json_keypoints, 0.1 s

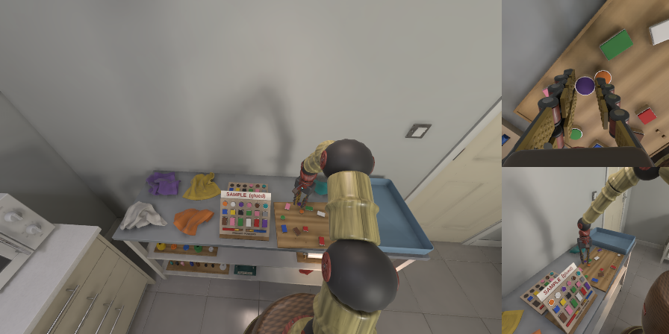R 601 -229 874, -1 0 -100, -85 -52 1, 24. Base. Camera 60 170 1743, 70 -16 -69, -22 -98 0
{"arm": {"points": [601.8, -228.9, 993.9, 620.0, -217.6, 873.7, 582.3, -240.9, 874.0]}, "base": [0.0, 0.0, 0.000]}

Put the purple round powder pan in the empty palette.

{"arm": {"points": [637.3, -189.2, 993.6, 654.1, -178.1, 873.7, 620.7, -199.4, 873.5]}}
